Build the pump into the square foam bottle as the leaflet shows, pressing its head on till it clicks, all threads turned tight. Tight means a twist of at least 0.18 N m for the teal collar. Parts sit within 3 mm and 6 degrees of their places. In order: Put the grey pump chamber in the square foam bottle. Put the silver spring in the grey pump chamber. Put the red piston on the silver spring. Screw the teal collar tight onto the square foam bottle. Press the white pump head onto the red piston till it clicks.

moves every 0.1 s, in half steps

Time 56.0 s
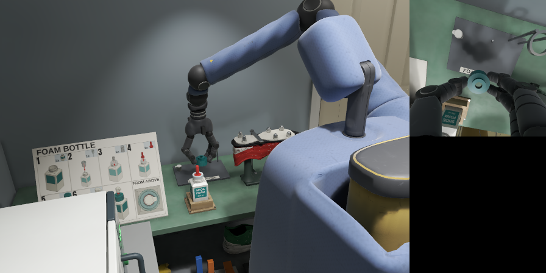C525 R490671574500600501591500541037t500470676i515528678m485530678e587535549

R496408441499446497500
R494422424499430497500
R494432413500418496500
R495446404502410497500
R493454398501406498500
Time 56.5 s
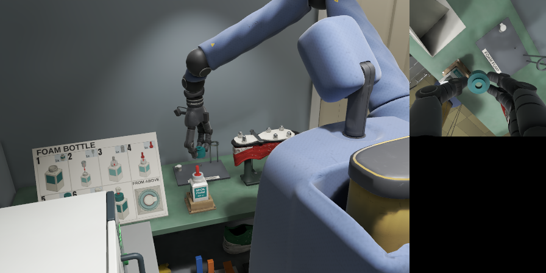C525 R488650552501600503540497592037t500470676i515528678m485530678e586515531

R493458398499404497500e489440428
R494462401500408496500
R495490415500422496500
R496522437499442497500
R498544468498468499500
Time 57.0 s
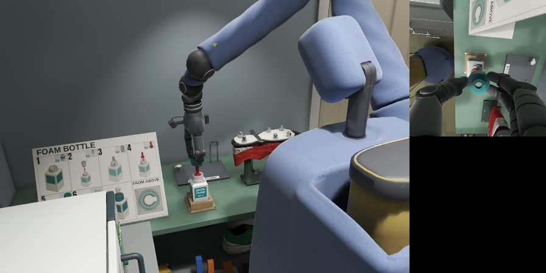C525 R487648531501600505472495596037t500470676i515528678m485530678e583503516

R497546489
R498530499
hold
hold
hold
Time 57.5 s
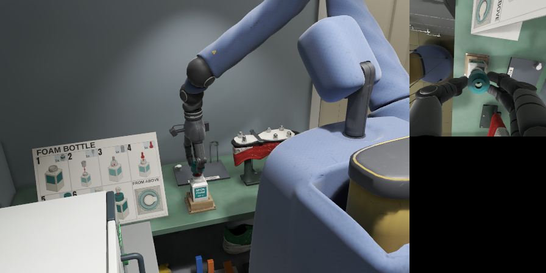C525 R487654530501600504471496595037t500470676i515528678m485530678e580506518

hold
hold
hold
hold
R499508495
R497518493
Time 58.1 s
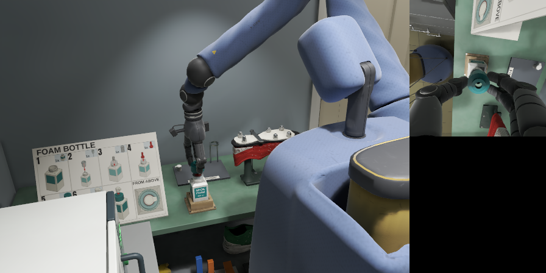C525 R487654531501600504471496596037t500470676i515528678m485530678e580506519

R499526495498500499500
R499526497
R499526497
R499524497
R499514497
